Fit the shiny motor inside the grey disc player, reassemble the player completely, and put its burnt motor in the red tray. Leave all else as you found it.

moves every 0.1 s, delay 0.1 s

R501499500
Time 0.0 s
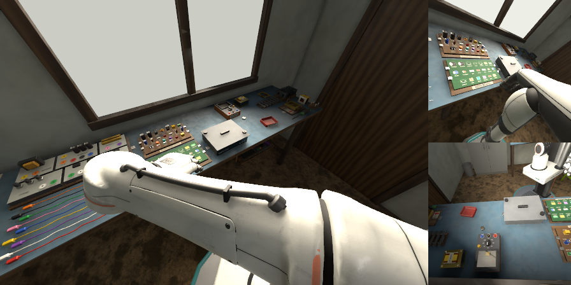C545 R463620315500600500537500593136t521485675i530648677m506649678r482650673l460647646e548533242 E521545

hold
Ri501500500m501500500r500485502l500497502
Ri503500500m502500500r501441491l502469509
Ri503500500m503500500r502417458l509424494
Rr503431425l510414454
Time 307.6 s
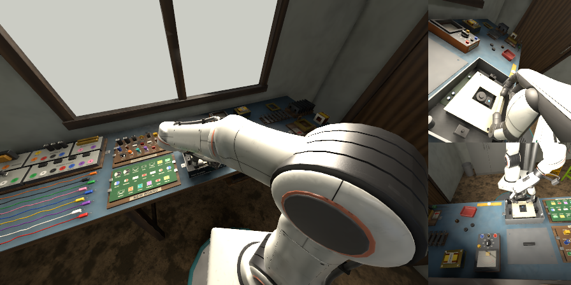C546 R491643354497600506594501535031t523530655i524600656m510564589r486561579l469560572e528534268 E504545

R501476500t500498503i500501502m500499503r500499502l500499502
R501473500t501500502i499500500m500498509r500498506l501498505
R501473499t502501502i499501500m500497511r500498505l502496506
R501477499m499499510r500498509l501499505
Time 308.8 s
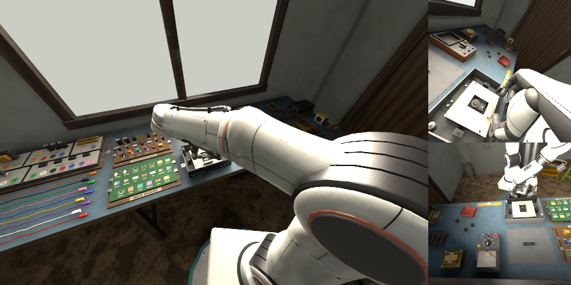C546 R491628354497600506594501535036t523527662i522607665m509561610r486558593l469557583e532533263 E504545

Rt500463510i506532509m500577562r500500501
Rt498473502i508521501m501574538l501499501
Rt499488499i507509499m502553510
Rt498495499i505505499m501522500
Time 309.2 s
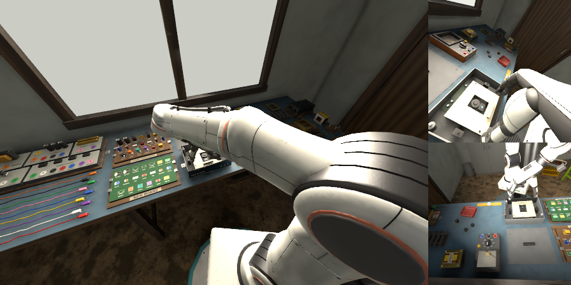C546 R491628354497600506594501535131t523487676i530646678m508635678r486557594l470556584e532533263 E504545

hold
hold
hold
R502497500t500507502i500495501m500498500
R504495500500499500500t500513502i500489501m500492500
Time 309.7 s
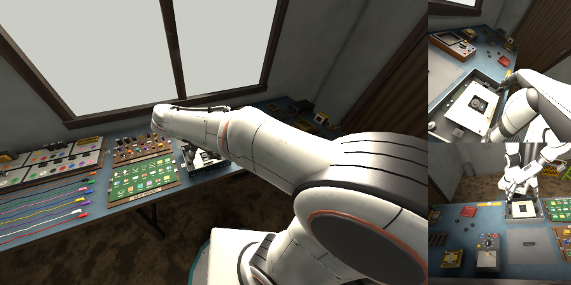C546 R491628354497600506594501535136t522484675i534649677m509649678r486557594l470555585e532533263 E504545

R509496501500497499500t500517501i500486501m500488500
R513499502500495499500i500488500m500488500
R517501504500493500500t499509500i500489500m500488500
R520500504500492500500t499511500i500489500m500488500
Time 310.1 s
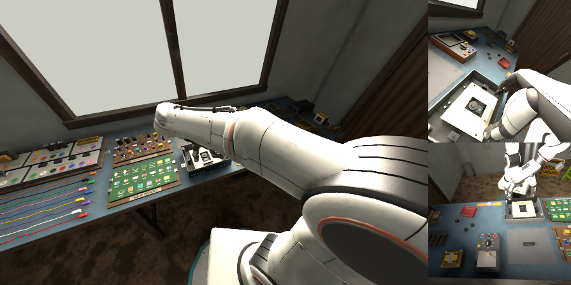C546 R494627355498600505592500539113t522501677i534633678m509637678r486557594l470555585e534532261 E504545

R520500503500489500500t500514500i500488500m500488500
R519500504501486499500t500511500i500489500m500488500
R519500504501486499500t500510500i500488500m500488500
R519500504501486499500t500509500i500488500m500488500
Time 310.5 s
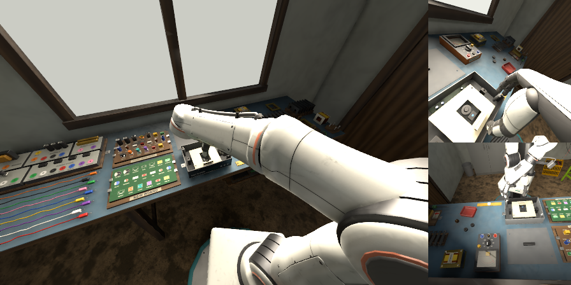C546 R502628357497600504584500554084t521515677i534619678m509622678r486557594l470555585e540532254 E504545

R519500504501485499500t500509500i500488500m500488500
R519501503501485499500t500509500i500488500m500488500
R519501503501486499500t500509500i500487500m500488500
R519501504501486499500t500509500i500493500m500488500
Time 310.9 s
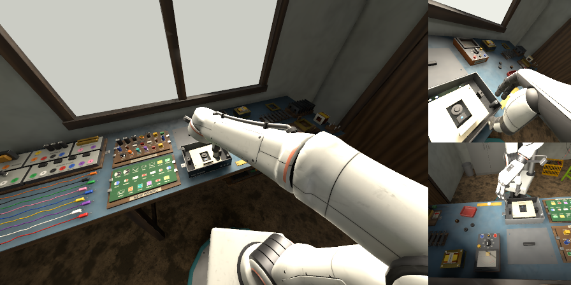C546 R510628358497600503569500572057t521526677i534603678m508606678r486557594l470555585e545533246 E504545

R519500504501486499500t500510500i500494500m500494500
R519501504501486499500t500504500m500495500
R519501504500486499500t500504500i500497500m500497500
R519502504500486499500t500503499i500497499m500498499
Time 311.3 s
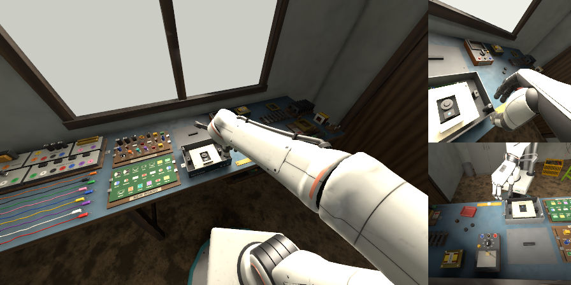C546 R518629360497600503552499586036t521537677i534594678m508596678r486557594l470555585e546535237 E504545

R519502504501486500500t501514497i499493498m500494498r500500497l500500498
R519502504501486500500t500503500i500499500m500499500r500500499l500500499
R519501504501485499500t501509498i499496499m500496499r500500497l500500498
R519502504501485499500t499494501i500504501m501502501r500500501l500500501
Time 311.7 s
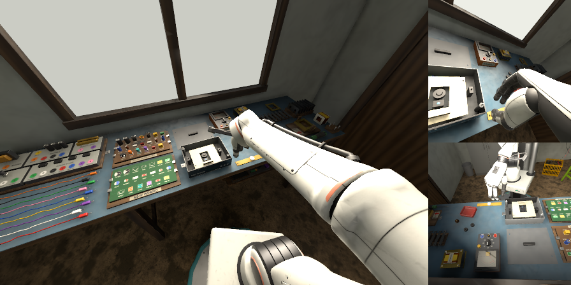C546 R526630362497600501531500595022t522546675i533588677m508590677r486557592l470556583e543536232 E504545

R519502504501486499500
R518503504500487499500i501504501m500503501
R518503504500487499500t500498501
R518504504501486499500
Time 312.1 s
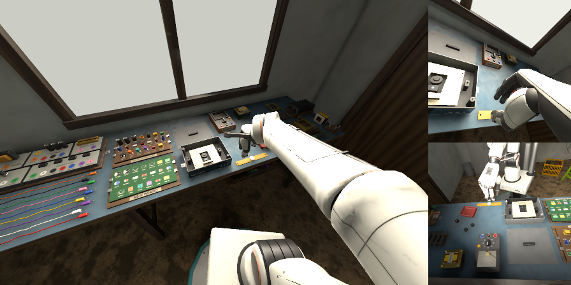C546 R533632364498600501509500600030t521541676i533592678m509592677r486557593l470556584e538536232 E504545

R518504503501486499500
R519505503500486499500
R518506504500486499500
R518506504500486499500
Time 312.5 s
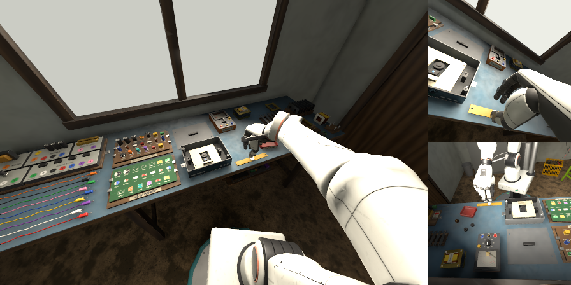C546 R541634365499600500488499599031t521540677i534592678m509593678r486557593l470556584e534535237 E504545

R516507503500489500500
R514507503500492500500
R512508502500494499500
R509508502500495499500
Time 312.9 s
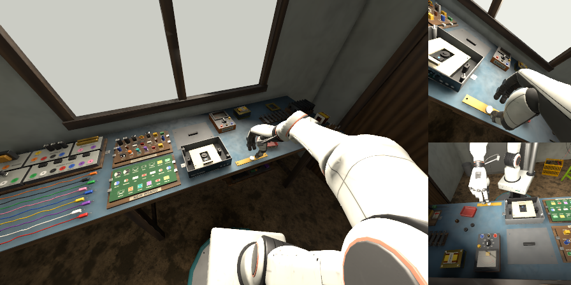C546 R548637367499600500471499596031t521540677i534592678m509593678r486557593l470556584e534533246 E504545

R506507501500496500500
R503506500500497500500
R501504500
hold
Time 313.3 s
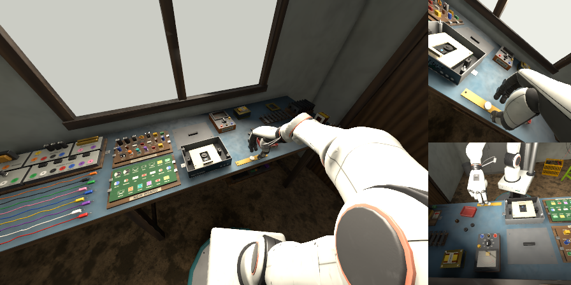C546 R550640368499600500465500594031t521540677i534592678m509593678r486557593l470556584e536533251 E504545

R500500499
hold
hold
R494502498
R489506497
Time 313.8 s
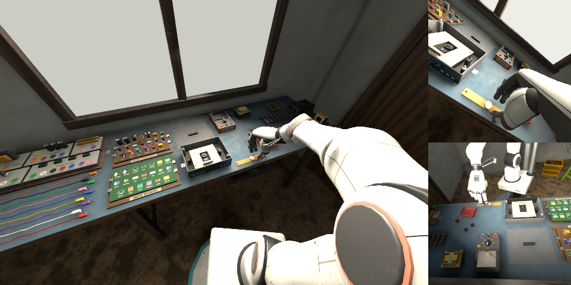C546 R550641368500600500465500594031t521540677i534592678m509593678r486557593l470556584e536533251 E504545

R489508496
R492510497500501500500
R496510498
R499509499
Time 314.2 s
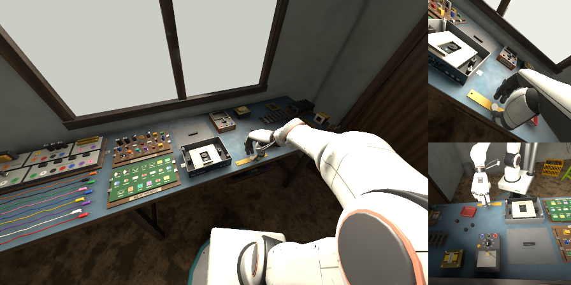C546 R546645366500600500465500594031t521540677i534592678m509593678r486557593l470556584e536533250 E504545

R500506500
R500505500
hold
hold
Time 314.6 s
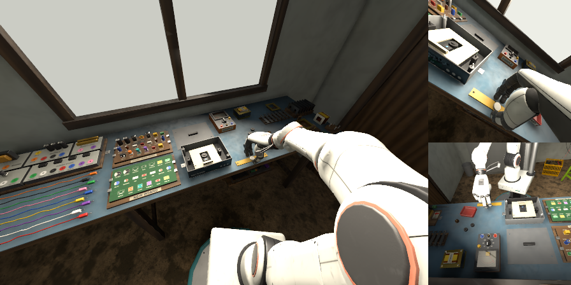C546 R546647366500600500465500594031t521540677i534592678m509593678r486557593l470556584e536533251 E504545

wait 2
Rt500504500i500497500m500498500
Rt500506500i500495500m500496500
Ri500495500m500496500
Rt500507499i500495500m500496500
Rt500507499i500495500m500496500
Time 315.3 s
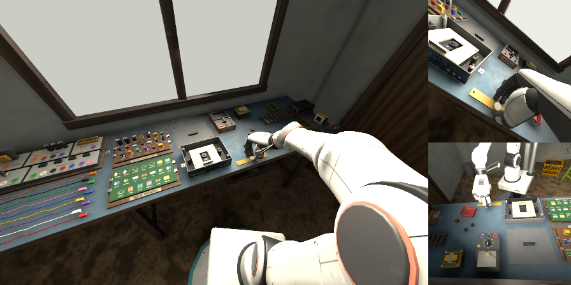C546 R546647366500600500465500594024t521543677i534588678m509589678r486557593l470556584e536533251 E504545

Ri500495500m500496500
Rt500500499i499500500m500496501
Rt500504499i499497499m500499500
Rt501508498i499496499m500499499r500500498l501500498
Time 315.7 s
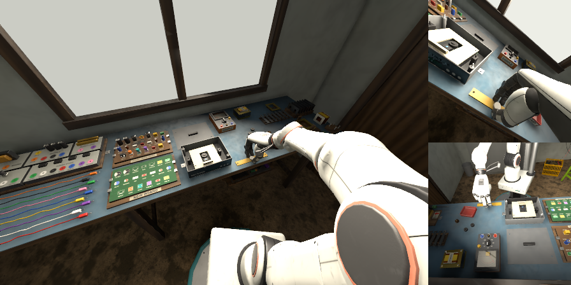C546 R546647366500600500465500594018t521546677i534585679m509586678r486557593l470556584e536532251 E504545

Ri500496499r500500496l501501497
Rt501508498m500497498r500500496l501501496
Rt501508498i499496498r500500496l500501497
Rt501509498i499495499r500501496l500501497
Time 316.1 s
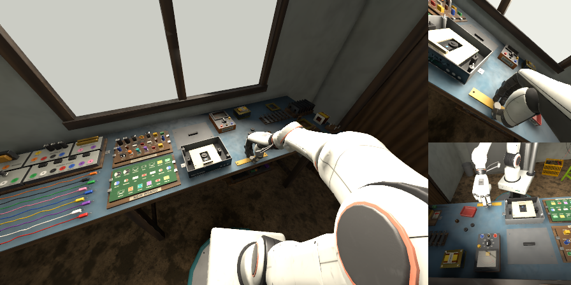C546 R546647366500600500465500594017t521547676i534584678m509586678r486557590l470556581e536533251 E504545

R501499500t501510498i499495499m500496499l500501497
R500494500t501511497r499501497l500501497
R500487500t501512497i499494498m500494498r499501497l500501497
R498477500t501513496i499493497m500493497r499501497
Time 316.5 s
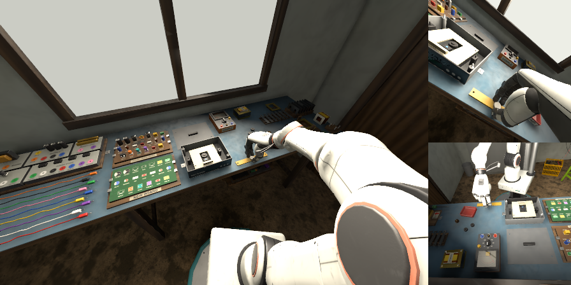C546 R546647366500600500465500594016t521548677i534584679m509586678r486558586l470558577e536533251 E504545

R496471499501500500500
R489466499t501514496i499492498m499492497r500501497l500501498
R482463500501500501500
R472466500
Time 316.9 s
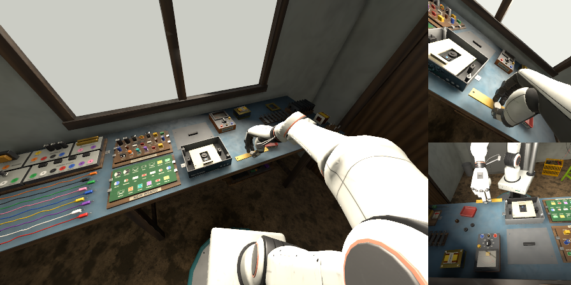C546 R543635366500600501465499594015t521549676i534583678m509586678r485559583l469559575e534533244 E504545

R462473500501499501500t501515496r500502498l501500499
R454483500501499501500
R451492499502500501500
R450497500
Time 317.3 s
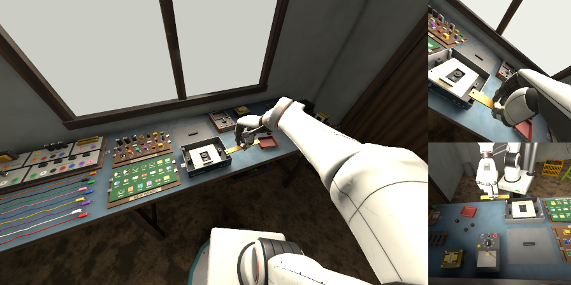C546 R528623367500600503465497594014t521549677i534582678m508586678r486561580l469559573e536535236 E504545

R450499500502500502500
R451501500
R453502499501499502500
R457504499502499502500
